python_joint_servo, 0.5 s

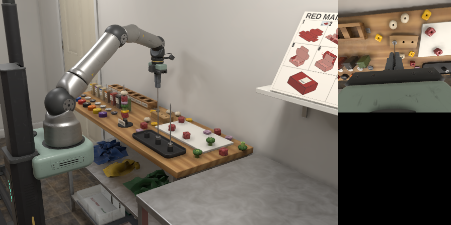R joints -15 48 12 60 -10 73 26, 654 243 1060, 0 0 -100, 0 -100 0, 4. Torso joints 577. Base. Camera -402 -1340 1532, 55 77 -31, 81 -58 0
arm.servo_j([-0.269, 0.841, 0.217, 1.045, -0.169, 1.273, 0.460])
arm.gripper.move(0.004)
torso.move(0.577)
base.move(0.000, 0.000, 0.000)

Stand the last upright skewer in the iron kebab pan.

arm.servo_j([-0.242, 0.795, 0.255, 1.042, -0.187, 1.326, 0.464])
arm.gripper.move(0.000)
